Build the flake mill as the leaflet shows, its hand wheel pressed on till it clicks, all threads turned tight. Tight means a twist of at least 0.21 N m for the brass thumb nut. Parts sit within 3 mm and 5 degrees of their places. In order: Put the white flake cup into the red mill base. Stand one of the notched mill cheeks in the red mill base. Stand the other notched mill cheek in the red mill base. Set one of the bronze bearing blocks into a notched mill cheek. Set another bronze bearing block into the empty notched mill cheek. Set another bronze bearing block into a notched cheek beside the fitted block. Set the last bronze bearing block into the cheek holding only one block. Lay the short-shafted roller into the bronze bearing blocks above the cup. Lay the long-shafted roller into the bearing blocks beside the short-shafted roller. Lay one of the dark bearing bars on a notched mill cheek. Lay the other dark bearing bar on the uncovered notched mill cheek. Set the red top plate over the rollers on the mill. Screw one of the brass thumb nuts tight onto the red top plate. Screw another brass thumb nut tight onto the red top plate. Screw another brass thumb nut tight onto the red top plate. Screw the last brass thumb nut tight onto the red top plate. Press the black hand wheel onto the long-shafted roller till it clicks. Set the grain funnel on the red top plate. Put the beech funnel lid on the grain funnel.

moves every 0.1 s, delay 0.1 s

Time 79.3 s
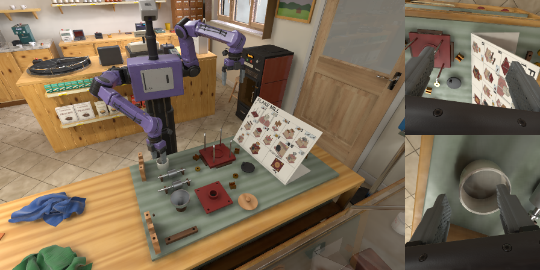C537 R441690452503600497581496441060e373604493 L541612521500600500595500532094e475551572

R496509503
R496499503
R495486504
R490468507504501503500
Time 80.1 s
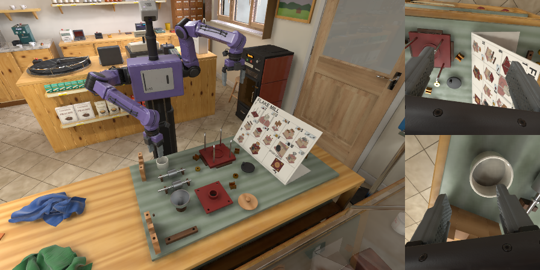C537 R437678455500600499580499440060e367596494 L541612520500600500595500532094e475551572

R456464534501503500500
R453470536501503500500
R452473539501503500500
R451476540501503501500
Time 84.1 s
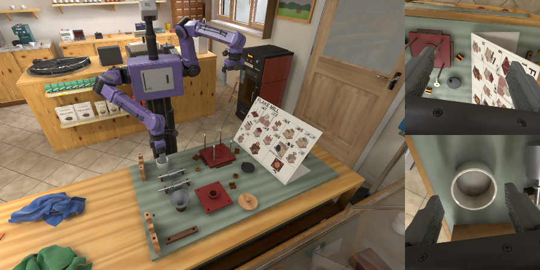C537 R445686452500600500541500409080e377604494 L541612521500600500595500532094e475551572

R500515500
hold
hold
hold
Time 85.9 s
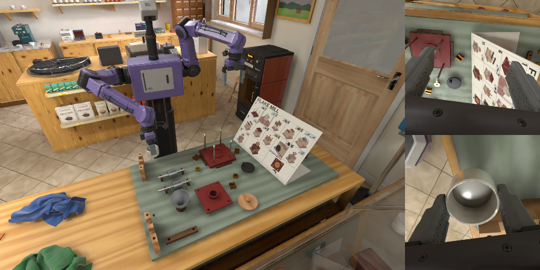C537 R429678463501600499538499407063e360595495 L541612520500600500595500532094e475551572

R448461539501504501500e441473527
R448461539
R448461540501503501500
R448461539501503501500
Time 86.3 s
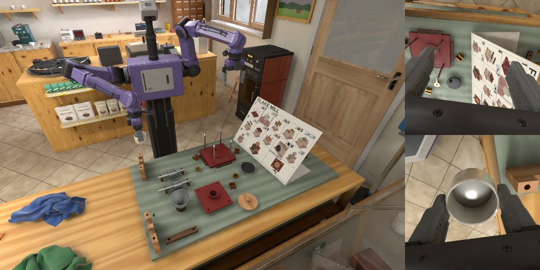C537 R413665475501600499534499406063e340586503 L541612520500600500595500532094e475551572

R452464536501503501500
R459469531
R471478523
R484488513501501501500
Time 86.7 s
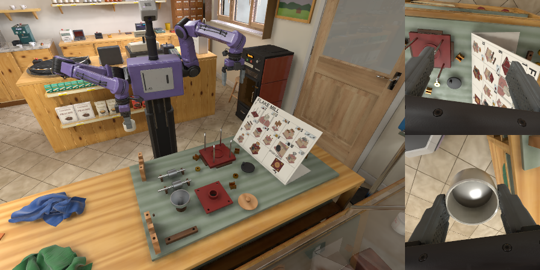C537 R398654487501600499532499405063e322584515 L540612521500600500595500532094e475551572

R493495505
hold
hold
hold
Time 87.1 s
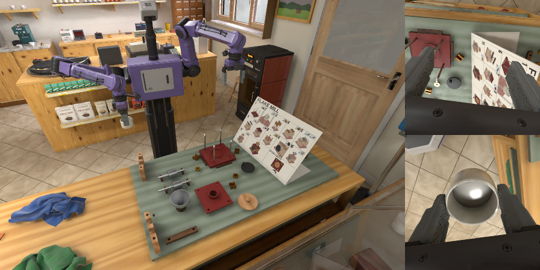C537 R395652489500600500531500405063e318585519 L541612520500600500595500532094e475551572

R500499501
hold
hold
R500499501
hold
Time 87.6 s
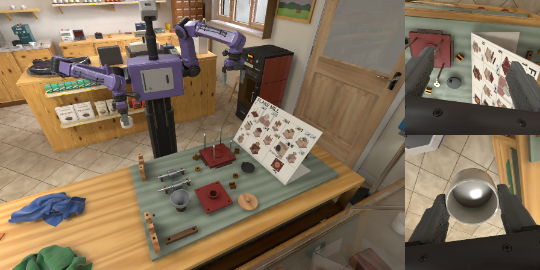C537 R395652489500600500531500405063e318585519 L541612520500600500595500532094e475551572

hold
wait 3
B500500502
B500500509
B500500520
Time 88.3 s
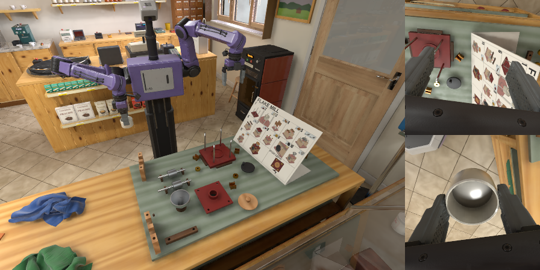C537 R395652489500600500531500405063e317585519 L541612521500600500595500532094e475551572

R501499500 L501500501 B500500531
R502499500 B500500541
B500500551
L501500502 B500500559
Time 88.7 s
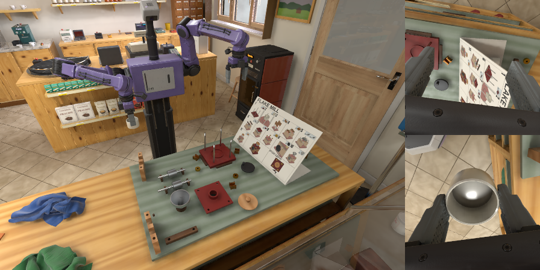C537 R406652487500600500540500408063e324585511 L548612533500600500591500541094e477551577

B500500566
R501500501 B500500572
B500500578
L501500501 B500500582
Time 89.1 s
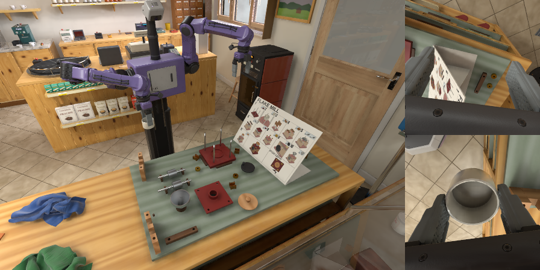C537 R428652487500600500557500418063e342585496 L558612559500600500582500557094e480551588

R501499500 B500500584
B500500585
B500500585
L499500501 B500500583
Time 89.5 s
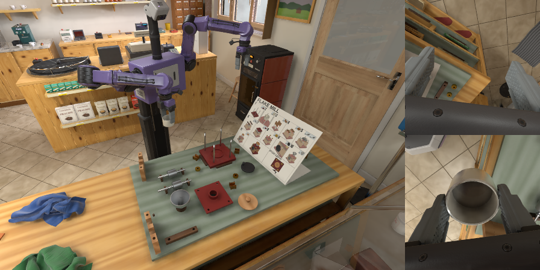C537 R455652493500600500575500434063e369585481 L564612594500600500566500575094e481551603

B500500580
B500500576
B500500570
B500500563
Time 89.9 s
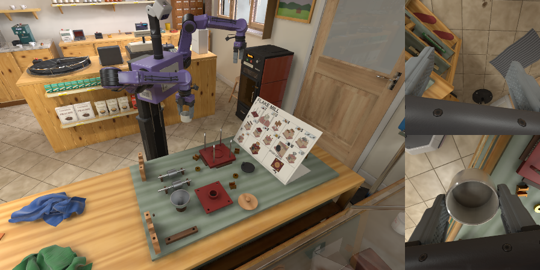C537 R478652504500600500588500452063e398585473 L562612627500600500547500588094e479551618

L500499499 B500500554
B500500546
B500500536
R498500499 B500500526
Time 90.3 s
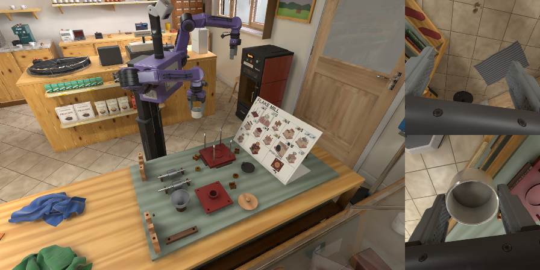C537 R492651514500600500594500466063e419585471 L556612649500600500534500594094e475551627

L500500499 B500500515
L500500498 B502500504
B510500492
B523500481
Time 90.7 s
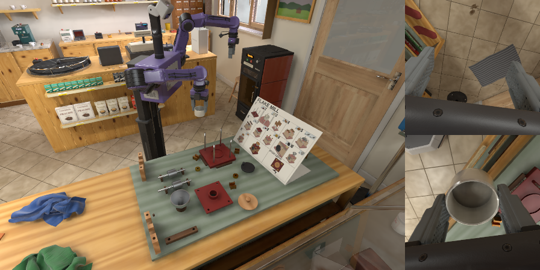C537 R495651517500600500595500469063e425585472 L555612653500600500530500595094e474551630

B537499471
R505502497 L506502496 B549498463
B558498456
R502501497 L503501496 B564497453
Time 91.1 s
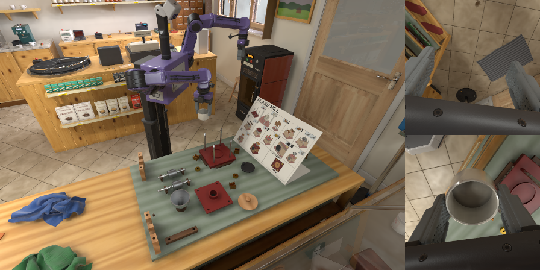C537 R502651505500600500592500461063e428585467 L574612636500600500538500592094e489551621

B566497451
B565497451
B560497456
B553498460
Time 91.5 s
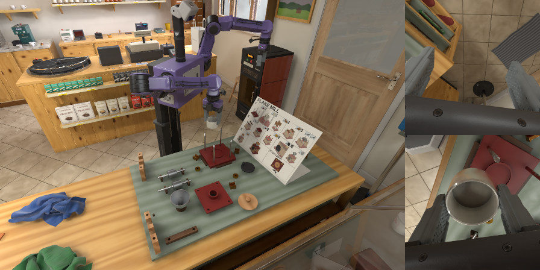C537 R513652484500600500586500449063e434585457 L603612603500600500551500586094e516551602

B543499469
B530499479
L497498504 B516499487
R497498504 L496498505
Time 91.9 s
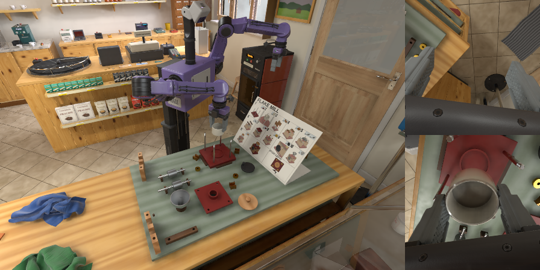C537 R519652470499600501581501442063e438585450 L618612581500600500558500582094e533551586

hold
hold
hold
hold
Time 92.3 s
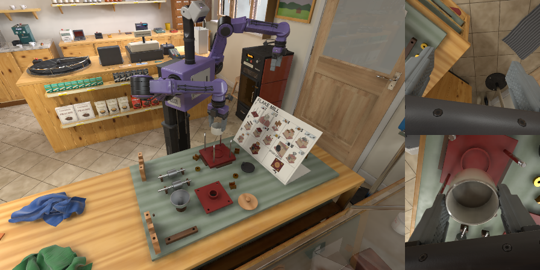C537 R518651471500600500581500442063e438585449 L617611583500600500558500581094e534551585

hold
hold
hold
hold
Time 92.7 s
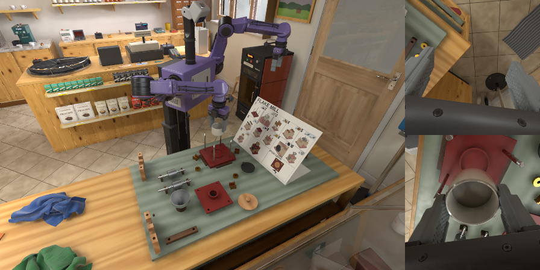C537 R518652471500600500581500442063e438585449 L617612582500600500558500581094e534551585

hold
hold
R502511498
R503523497
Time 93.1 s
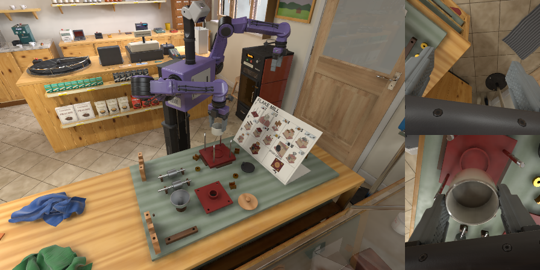C537 R518652471500600500581500442063e438585449 L618612582500600500558500581094e534551585

R503540497
R502552497
R501559498
R500559500
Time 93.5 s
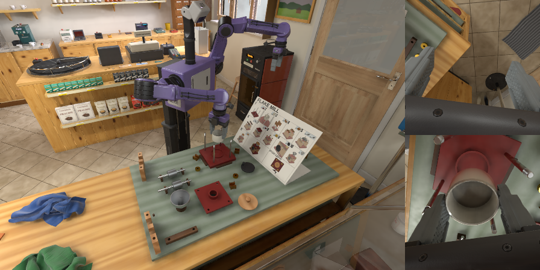C537 R519665470499600500581501442063e441587448 L617612582500600500558500581094e534551585

R500549501
R500536501
R500521500
hold
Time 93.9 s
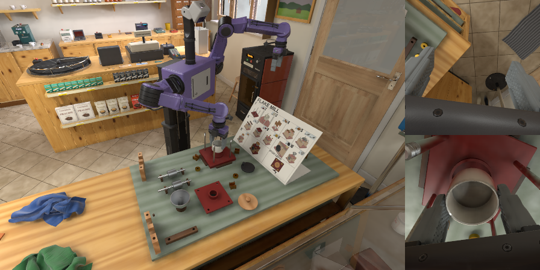C537 R519680470499600500581501442063e446592445 L617612582500600500558500581094e534551585

hold
hold
hold
R500508501
R499516501501500499500
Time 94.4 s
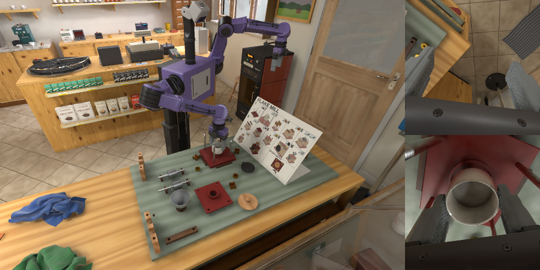C537 R519682470500600500581500442063e447593445 L617612582500600500558500581094e534551585

R499519501
R500516501
R500510500
hold
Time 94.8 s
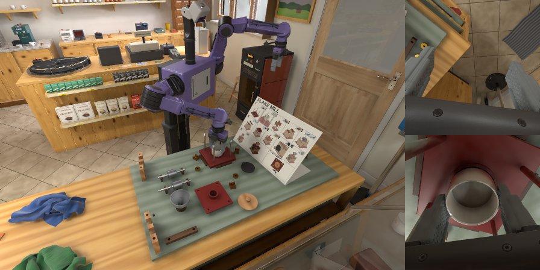C537 R519687470500600501581500441063e448595444 L617612582500600500558500581094e534551585

hold
hold
hold
R500500500500501500511
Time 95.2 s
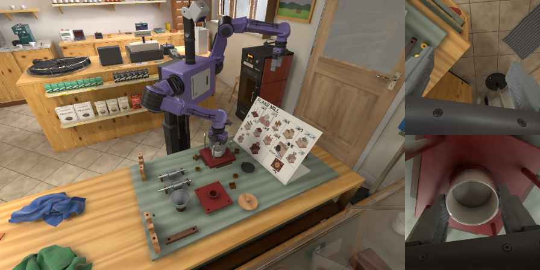C537 R519688470501600501581500442063e448595444 L617612582500600500558500581094e534551585

hold
hold
hold
R500498501
R500486500
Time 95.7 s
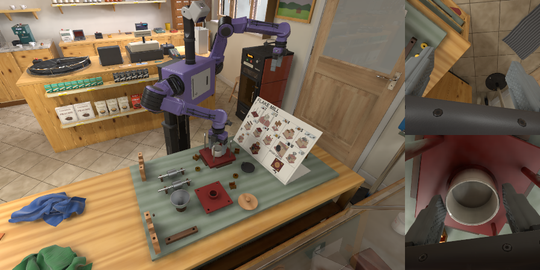C537 R519688470501600501581500441074e449595444 L617612582500600500558500581094e534551585

R500472500500502500500
R499454499500508500500
R498441497499514499462
R496433493498519499500
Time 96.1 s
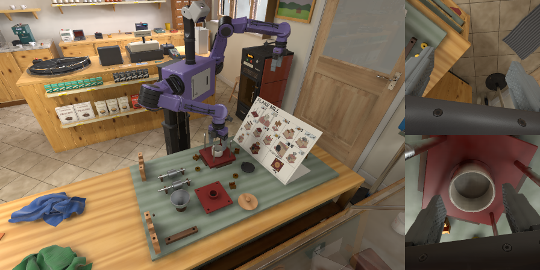C537 R519679470501600501578500437074e446593445 L618612582500600500558500581094e534551585

R492433487498522499500
R486444474498524499500
R478458461499525499500
R472478449498526499500
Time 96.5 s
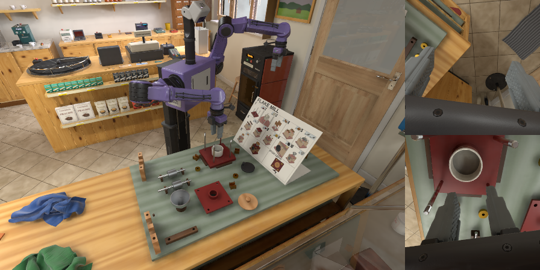C537 R516658464503600498560497420036e436589448 L618612582500600500558500581094e534551585

R467494442498527499500e458542501
R466506439498528499500e462555500
R465511438498529498500
R464512437498530498500
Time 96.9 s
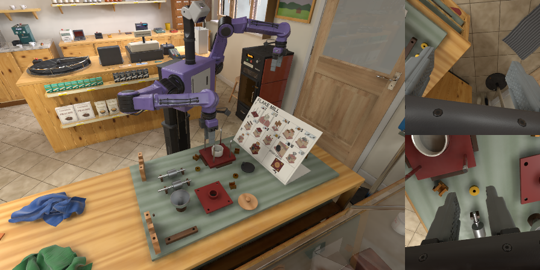C537 R506655446504600496534495406036e422601448 L617612582500600500558500581094e534551585

R464512437498531498500
R464512437498531498500
R464512437498531498500
R464511437498531497500
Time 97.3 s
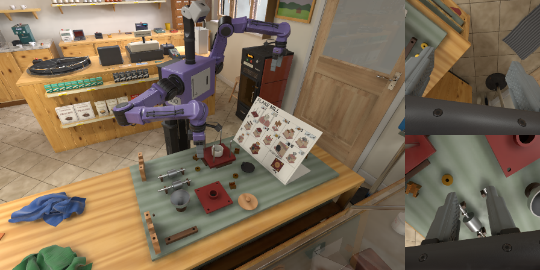C537 R495659426506600493500493400036e413618451 L617612582500600500558500581094e534551585

R463511437498531497500
R463511437498531496500
R463511437498530496500
R464511437498530496500
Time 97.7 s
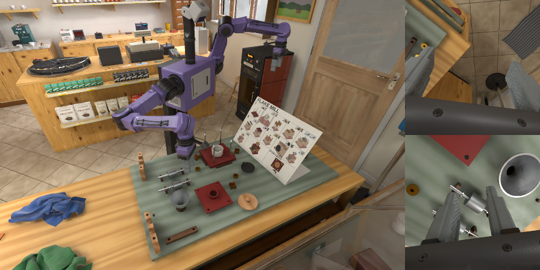C537 R483662406507599490466493406036e409625454 L617612582500600500558500581094e534551585

R464511436498529496500
R464511436498528496500
R464511436498527496500e507479492
R464511437499526496500
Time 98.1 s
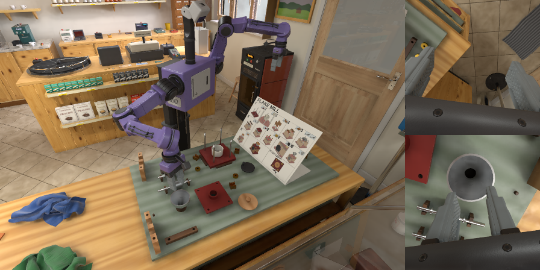C537 R472666386508599487438495422036e410625454 L617612582500600500558500581094e534551585

R464511437499526496500
R464511437499525496500
R464510438498523496500
R468507444498519497500
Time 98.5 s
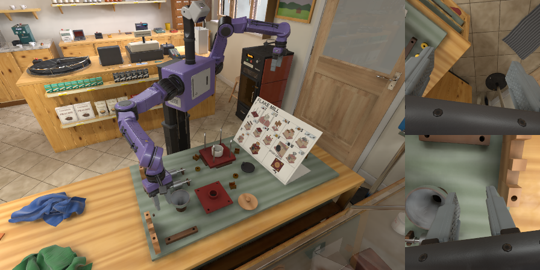C537 R460670366509598485418499442036e415614450 L617612582500600500558500581094e534551585

R475504454497515497500
R486502470
hold
hold
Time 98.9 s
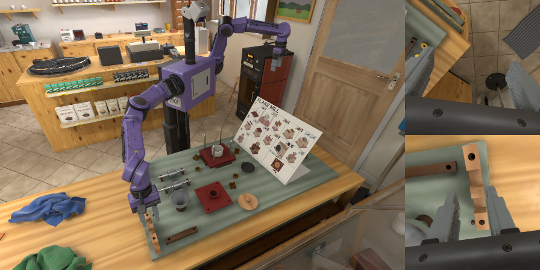C537 R452671352509598482410501456036e429608444 L618612582500600500558500581094e534551585

hold
R499500499
hold
hold
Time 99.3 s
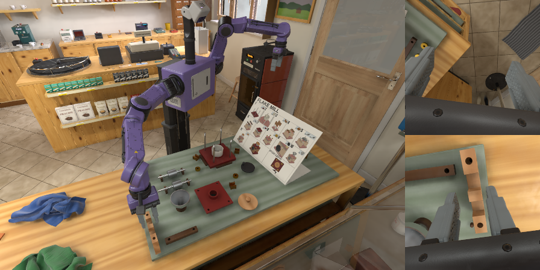C537 R452671352509598481410500456036e431608444 L617612582500600500558500581094e534551585

hold
R499512501500501500500
R498524502
R497534502
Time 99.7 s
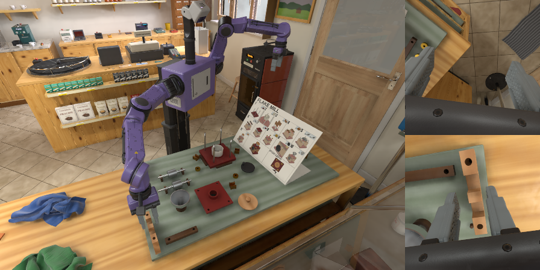C537 R452673352509598481410500457036e431608444 L617612582500600500558500581094e534551585

R498534501
R499525500
R500515500
hold
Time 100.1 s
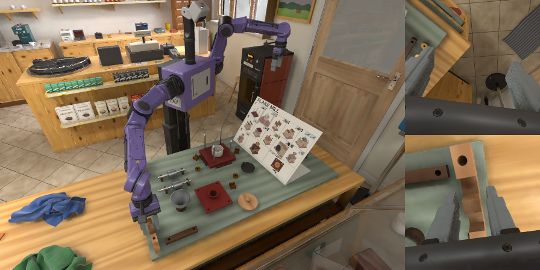C537 R451683352509598481410500457036e432612443 L617612582500600500558500581094e534551585

hold
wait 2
R500500500500500500464
hold
hold
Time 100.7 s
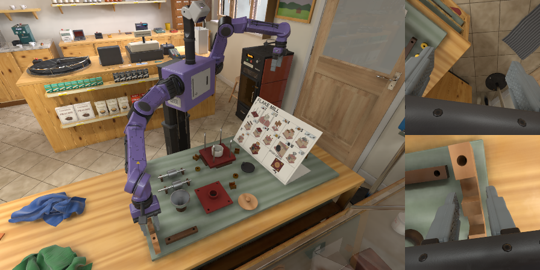C537 R451684352509598481410500457036e432612443 L617612582500600500558500581094e534551585

hold
hold
hold
hold
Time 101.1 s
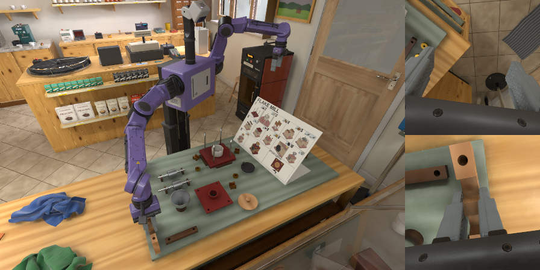C537 R451684352509598481410500457020e432612443 L617612582500600500558500581094e534551585

hold
R501492501
R501480501500498501500
R505465507501494501500
R511453517501489501500
R519448529502485501500
